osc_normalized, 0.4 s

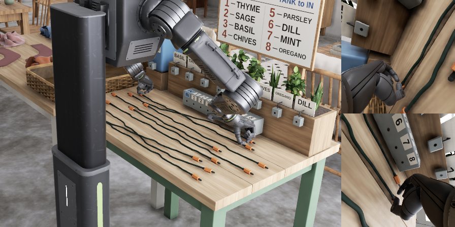R 469 -216 14, 0 -41 -91, 100 0 0, 3, tips 15 28 89, 15 50 91, 5 37 62, -8 34 55, -18 33 50. L 477 419 13, 2 41 -91, -100 6 0, 0, tips 15 -31 88, 16 -48 89, 5 -36 60, -8 -34 53, -18 -33 48. Base. Camera -832 -1236 826, 61 68 -39, 75 -65 4

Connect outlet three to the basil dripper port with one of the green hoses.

[-0.001, 0.001, -0.070, -0.001, 0.001, -0.012, 0.88, 0.000, -0.012, 0.006, 0.000, 0.016, 0.007, 0.000, -0.003, 0.006, 0.000, 0.000, 0.007, 0.005, -0.003, 0.007, -0.001, -0.003, -0.069, -0.001, 0.002, 0.008, 0.86, -0.003, 0.024, 0.012, -0.003, -0.021, 0.012, 0.003, 0.000, 0.018, 0.000, 0.000, 0.016, 0.000, 0.000, 0.011, 0.000, 0.000, 0.000]
